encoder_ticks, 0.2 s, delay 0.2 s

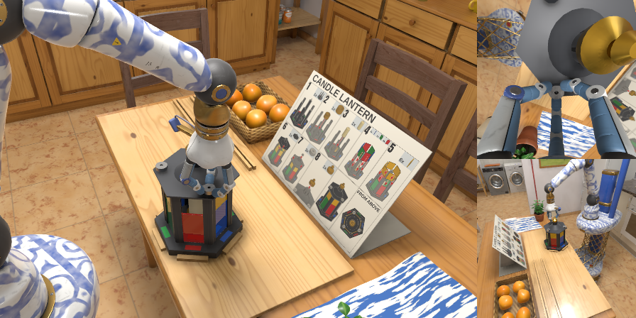R joints 4 16 -19 111 14 55 -2, 452 -111 204, 4 10 -99, 88 -47 -2, 18, tips 0 -16 145, 15 7 145, -16 9 144. Torso joints 498. Base. Camera -13 -538 763, 63 48 -61, 62 -78 3
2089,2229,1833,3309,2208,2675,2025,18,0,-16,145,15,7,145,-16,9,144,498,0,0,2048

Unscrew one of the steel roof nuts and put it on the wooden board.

2173,2224,1927,3308,2180,2670,1474,3,0,2,135,-9,-1,131,6,-4,131,498,0,0,2048
